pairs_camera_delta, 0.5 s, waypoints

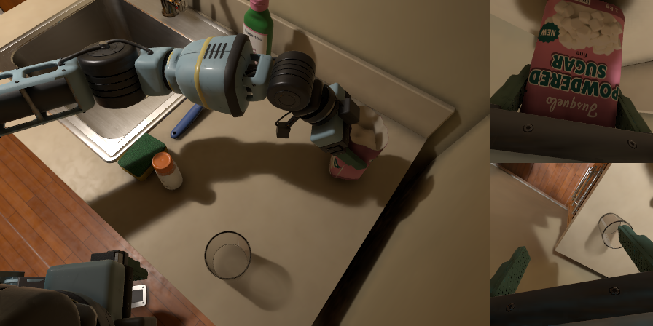R -112 175 297, 0 45 89, -11 -89 45, 110. L 225 -40 588, 72 43 54, 19 -88 44, 86. Camera 611, 0 -45 -89

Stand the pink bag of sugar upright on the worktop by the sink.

R: position x=-1 y=+0 z=+0 | L: position x=+9 y=-8 z=+17 rotation rx=+0.0 ry=-0.9 rz=-1.8 grip=-3
